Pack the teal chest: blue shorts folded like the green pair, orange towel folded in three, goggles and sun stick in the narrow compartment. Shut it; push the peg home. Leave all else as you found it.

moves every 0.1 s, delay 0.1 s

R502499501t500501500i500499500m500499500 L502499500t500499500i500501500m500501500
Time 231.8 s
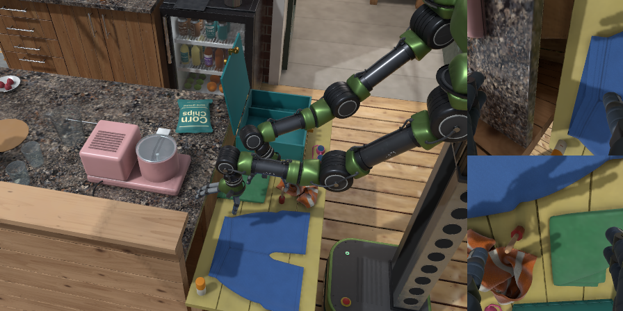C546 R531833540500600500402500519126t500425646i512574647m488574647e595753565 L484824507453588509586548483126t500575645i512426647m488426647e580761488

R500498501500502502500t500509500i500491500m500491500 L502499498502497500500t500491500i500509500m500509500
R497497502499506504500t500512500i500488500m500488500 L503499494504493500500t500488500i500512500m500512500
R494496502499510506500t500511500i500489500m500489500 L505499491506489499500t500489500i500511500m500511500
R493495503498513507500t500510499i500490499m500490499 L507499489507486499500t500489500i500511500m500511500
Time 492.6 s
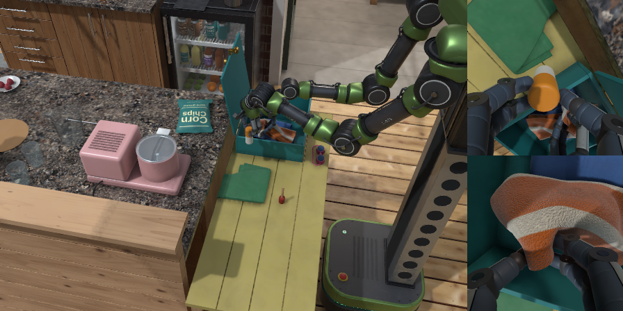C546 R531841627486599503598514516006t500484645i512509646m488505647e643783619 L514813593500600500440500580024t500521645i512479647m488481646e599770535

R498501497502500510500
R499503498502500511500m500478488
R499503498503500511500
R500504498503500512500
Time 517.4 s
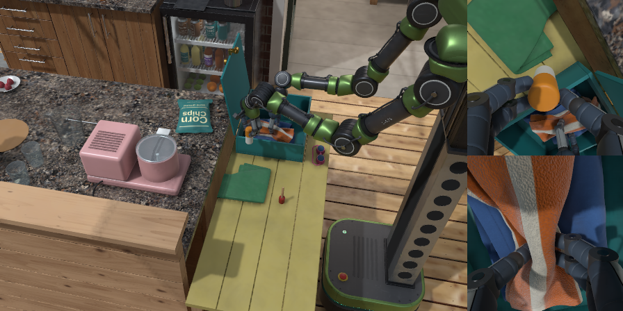C546 R543852639494600501536501593013t500480647i512511648m488511648e633779628 L514813593500600500440500580024t500521645i512479647m488481646e599770535

Rt500516494i500489495m500489495
Rt500527488i500481491m500481491
Rt500534481i500475487m500475486
Rt500532482m500476487
hold
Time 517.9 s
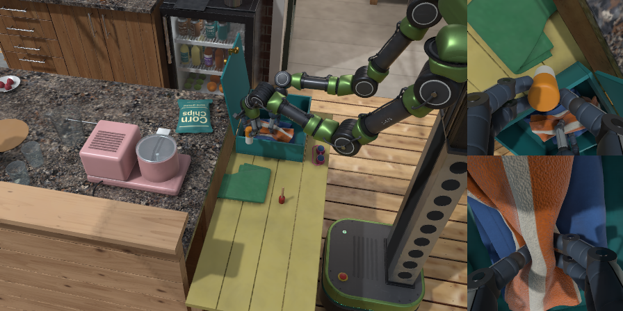C546 R543852639494600501536501593009t500483646i512509647m488509647e633779628 L514813593500600500440500580024t500521645i512479647m488481646e599770535

Rt500531483i500477488
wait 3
R503498499
R505496498499499499500 Li500510497m500507498
R507495497499498498500
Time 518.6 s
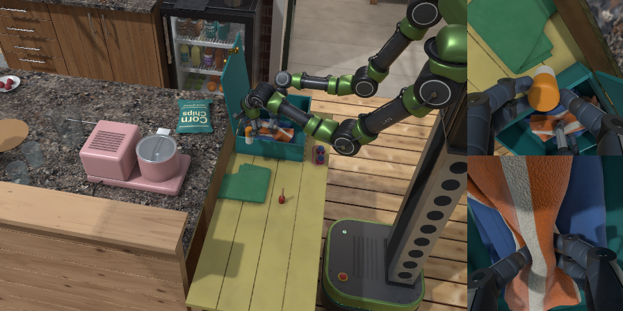C546 R543852639494600501536501593008t500483646i512509647m488509647e634779628 L514813593500600500440500580024t500521645i512479647m488481646e599770535

R508496497499497498500
R509497497500497498500
R509499497500497497500
R509500496
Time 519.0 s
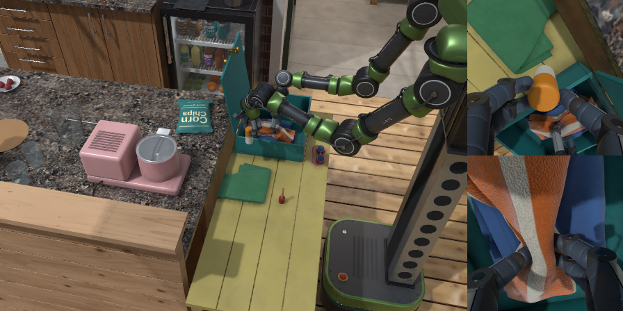C546 R546851638496600501533501594008t500483646i512509647m488509647e634780627 L514813593500600500440500580024t500521645i512479647m488481646e599770535

R509500496499498498500
R509501496499498498500
R508501497499498498500
R505501498
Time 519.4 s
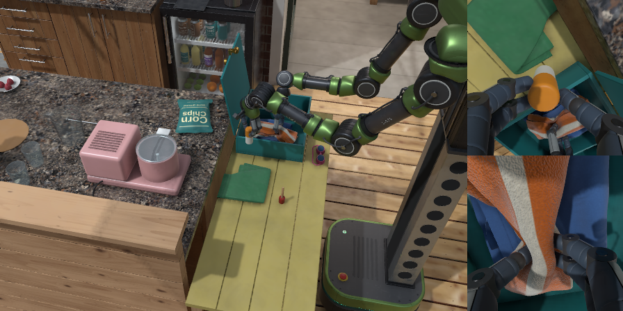C546 R548852637499600500531500595008t500483646i512509647m488509647e635780627 L514813593500600500440500580024t500521645i512479647m488481646e599770535

hold
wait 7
R501500499
R501501499
hold
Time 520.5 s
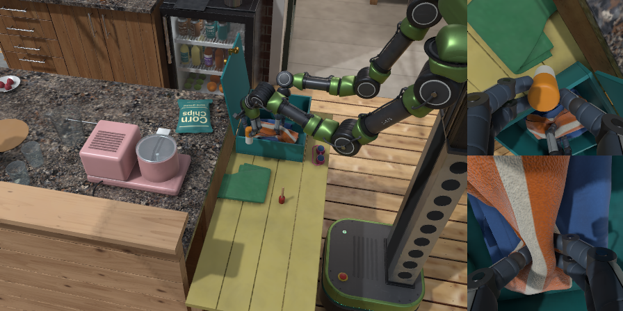C546 R549852637500600500530500595008t500483646i512509647m488509647e636780627 L514813593500600500440500580024t500521645i512479647m488481646e599770535

R501501499
hold
hold
R501500499
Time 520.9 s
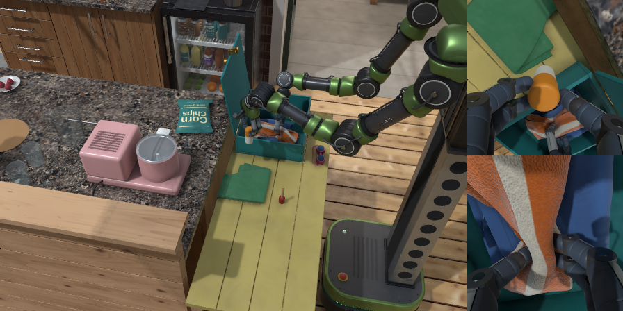C546 R549853637500600500530500595008t500483646i512509647m488509647e635780627 L514813593500600500440500580024t500521645i512479647m488481646e599770535

hold
hold
R501500500
hold
hold
R501500499
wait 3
Rt500528485i500480490m500479489
Rt500509495i500499498m500499498
Rt500480500i500525501m500525501
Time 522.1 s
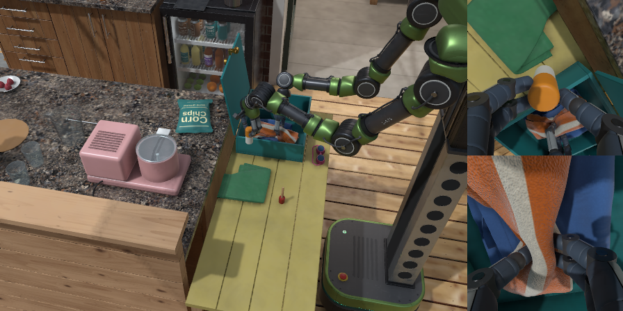C546 R549853637500600500530500595008t500483646i512509647m488509647e635780627 L514813593500600500440500580024t500521645i512479647m488481646e599770535

Rt500467500i500534501m500539500
Rt500464499i500541499m500539499
Rt500477499i500526498m500525498
Rt500492499i500512498m500510498
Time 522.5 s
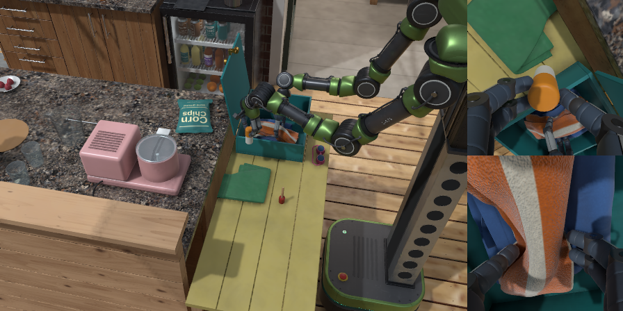C546 R549853637500600499530501595066t500456646i512538648m488540648e635780627 L514813593500600500440500580024t500521645i512479647m488481646e599770535

hold
Rt500502500
R501500499
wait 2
R501500500
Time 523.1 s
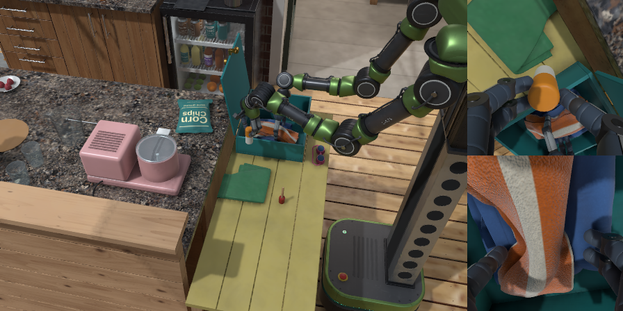C546 R549853637500600499530501595084t500449645i512550646m488550646e635780627 L514813593500600500440500580024t500521645i512479647m488481646e599770535

R501501500
hold
R501501499
hold
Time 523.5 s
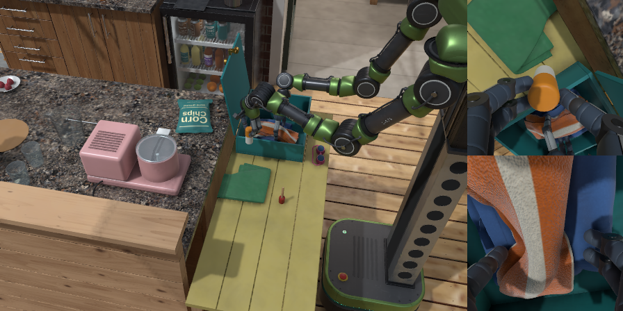C546 R549854637500600499530501595084t500449645i512550646m488550646e635780627 L514813593500600500440500580024t500521645i512479647m488481646e599770535

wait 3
R500500499
hold
hold
R501500500
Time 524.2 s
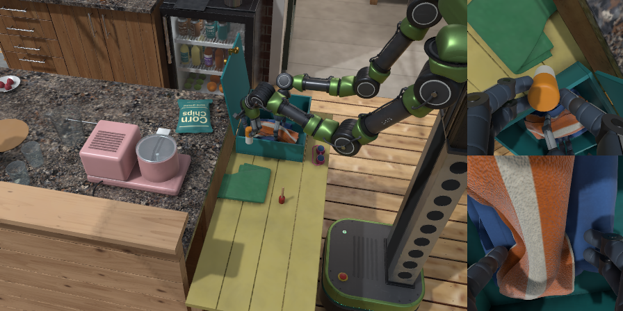C546 R549854637500600499530501595084t500449645i512550646m488550646e635780627 L514813593500600500440500580024t500521645i512479647m488481646e599770535

hold
hold
R501500499
hold
R501500499
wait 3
R501491499501499502500
R501484499501499504500
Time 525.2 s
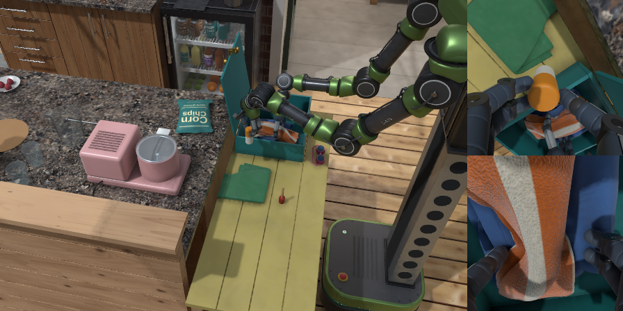C546 R549855637500600499530501595084t500449645i512550646m488550646e635780627 L514813593500600500440500580024t500521645i512479647m488481646e599770535

R501477499502499506500
R501475500502499506500
R501475500502498508500
R500476500503498510500
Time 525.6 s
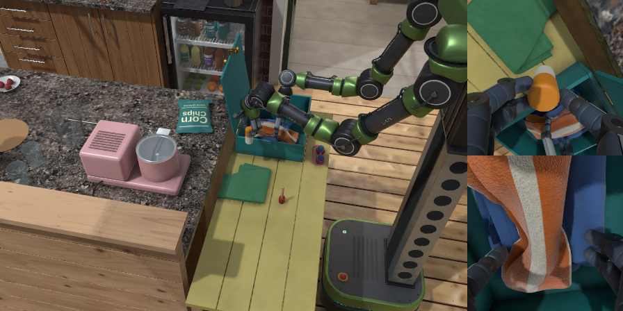C546 R549849637494600501529500596084t500449645i512550646m488550646e639781626 L514813593500600500440500580024t500521645i512479647m488481646e599770535

R499478501503497513500
R497480503504497516500
R496482504505497517500
R495484505505497517500
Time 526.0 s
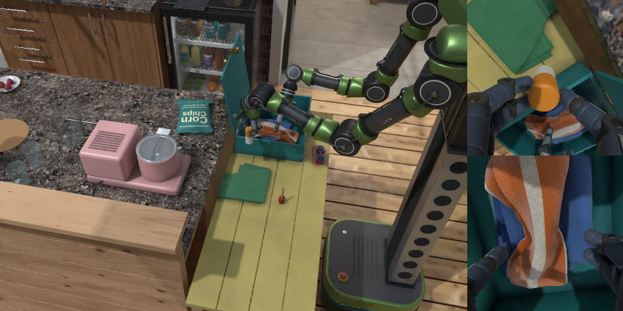C546 R548841638480598504525501597084t500449645i512550646m488550646e646783624 L514813593500600500440500580024t500521645i512479647m488481646e599770535

R493486506504497516500
R493489506504497514500
R495494504503498510500
hold
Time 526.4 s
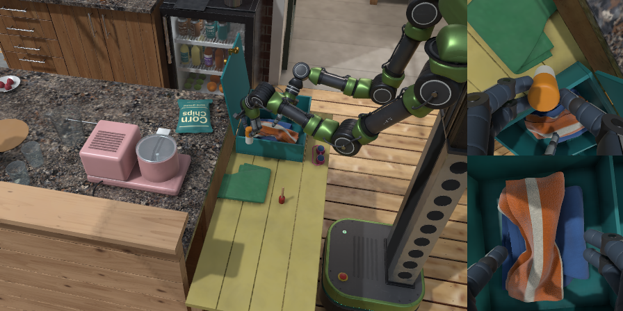C546 R545836640461592508522501598084t500449645i512550646m488550646e652785622 L515813593500600500440500580024t500521645i512479647m488481646e599770535

hold
hold
hold
R503500502499500498500t500509500i500491500m500490500
R505501504499500496500t500513500i500487500m500487500
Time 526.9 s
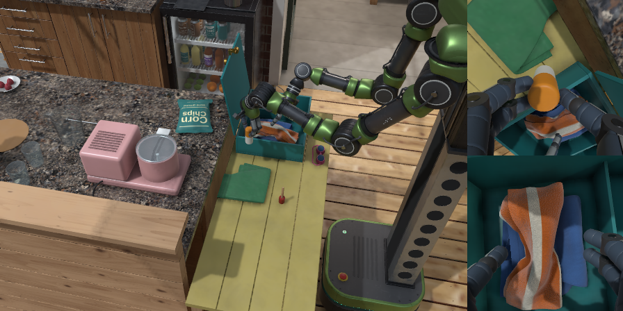C546 R544835641457590509521500598084t500449645i512550646m488550646e653785622 L514813593500600500440500580024t500521645i512479647m488481646e599770535

R506503507498500494500t500512500i500487500m500487500
R507504507498500493500t500512500i500488500m500488500
R507505508498500493500t500512500i500488500m500488500
R508505507499500492500t500512500i500488500m500488500
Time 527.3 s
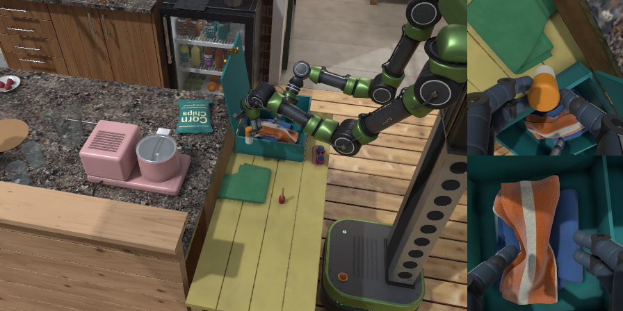C546 R546836643462592507521501598057t500462645i512537646m488537646e651784623 L514813593500600500440500580024t500521645i512479647m488481646e599770535

R507506507499500492500t500512500i500488500m500489500
R506506507498500492500t500503500i500498500m500498500
R506508506498500491500t500512496i500492498m500492498
R506508506498500491500t500503500i500496500m500496500
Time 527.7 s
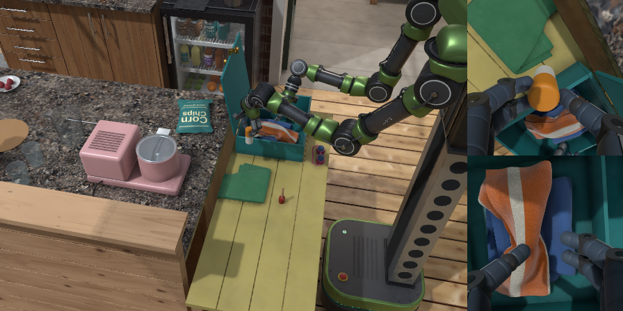C546 R548839645471596506521501598032t500475645i512525646m488525646e648784625 L514813593500600500440500580024t500521645i512479647m488481646e599770535

R505509505498499491500
R505510504498499492500t500500501m500500501
R505510503499498492500t500512496i500491498m500491498
R505511503499498492500t500503500i500498500m500498500
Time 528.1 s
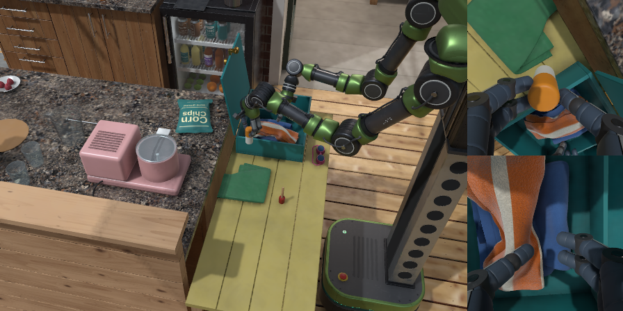C546 R550842647481598503520501598025t500479645i512521646m488521646e643782627 L514813593500600500440500580024t500521645i512479647m488481646e599770535

R504512503499497492500t500497502i500501501m500500501
R504513502499497492500t500492502
R503512501499498492500t500495501
R503511499499498493500
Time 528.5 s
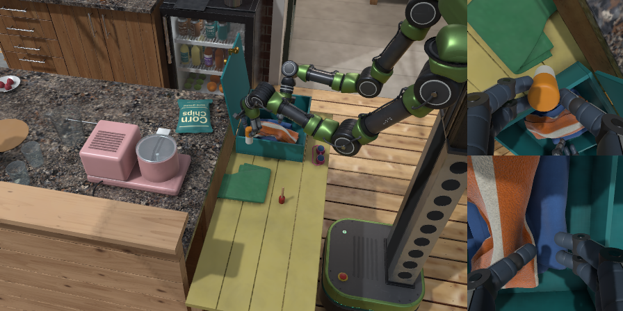C546 R552847649491600501517500598022t500480645i512519647m488519646e638781629 L514813593500600500440500580024t500521645i512479647m488481646e599770535

R501511497499499495500m500501500
R501511495499499496500 Li500511496
R500510494
R500509493500500498500
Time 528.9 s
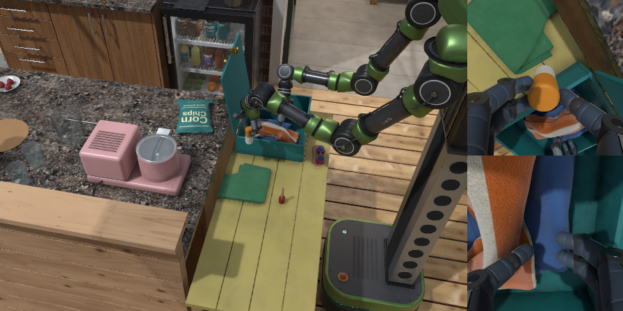C546 R552851648498600500516501599024t500479645i512520647m488520647e634779631 L514813593500600500440500580024t500521645i512479647m488481646e599770535

R500508491
R499506491
R499505490
R499504491
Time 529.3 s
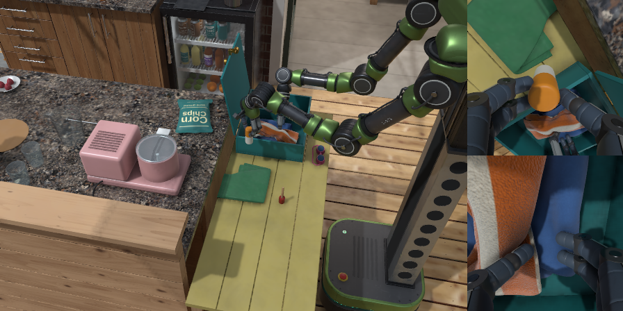C546 R552854646500600500516500599025t500479645i512520647m488520647e633779631 L514813593500600500440500580024t500521645i512479646m488481646e599770535

R500502493
hold
hold
Rt500498501
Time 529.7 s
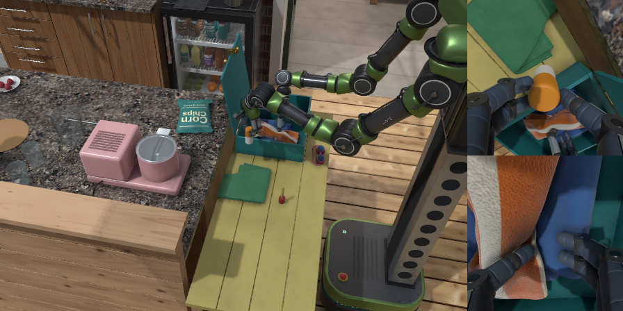C546 R552855644500600500516500599024t500479645i512520647m488520647e633779630 L514813593500600500440500580024t500521645i512479646m488481646e599770535

hold
hold
hold
hold
hold
Rt500498501
hold
hold
Rt500497500
hold
hold
Rt500498500
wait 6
R500500498t500503501i500495500m500495500
R500500497t500504500i500494500
R500500496t500505500m500495500
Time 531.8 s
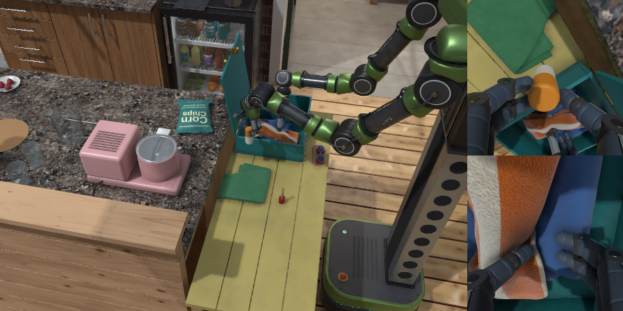C546 R551855643500600500516500599022t500480646i512518647m488519647e633779630 L514813593500600500440500580024t500521645i512479646m488481646e599770535

R500500496t500505500i500494500m500494500
R500500496t500505500i500494500m500495500
R500500496t500504501i500494500m500494500
R500500496t500504500i500494499m500494499
